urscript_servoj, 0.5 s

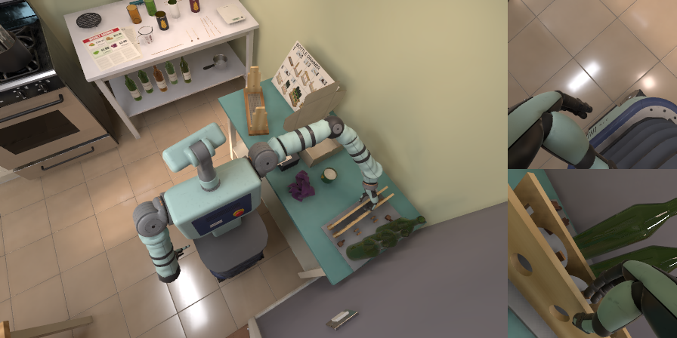R joints 152 112 77 75 1 39 -133, -268 -639 918, -2 26 -97, -100 -8 0, 24, tips 13 21 104, 18 57 106, 3 58 105. L joints -29 13 -4 64 63 -35 59, 32 267 469, 15 -77 -62, -1 -63 78, 81, tips 13 10 103, 18 -89 104, 3 -90 105. Torso joints 251. Base. Camera -309 46 2036, 36 -24 -90, -47 -88 4
servoj([2.6539, 1.9595, 1.3437, 1.3138, 0.0140, 0.6807, -2.3272]) # right
rq_move(179) # right
set_thumb([0.013, 0.021, 0.104]) # right
set_index([0.018, 0.057, 0.106]) # right
set_middle([0.003, 0.058, 0.105]) # right
servoj([-0.5080, 0.2185, -0.0696, 1.1084, 1.1080, -0.6180, 1.0368]) # left
rq_move(0) # left
set_thumb([0.013, 0.010, 0.103]) # left
set_index([0.018, -0.089, 0.104]) # left
set_middle([0.003, -0.090, 0.105]) # left
set_torso([0.251])
set_base([0.000, 0.000, 0.0000])

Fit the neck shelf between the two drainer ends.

servoj([2.6701, 1.9862, 1.3539, 1.3134, -0.0105, 0.6447, -2.2752]) # right
rq_move(181) # right
set_thumb([0.013, 0.022, 0.104]) # right
set_index([0.018, 0.056, 0.105]) # right
servoj([-0.5079, 0.2183, -0.0695, 1.1085, 1.1071, -0.6180, 1.0374]) # left
set_middle([0.003, -0.089, 0.105]) # left
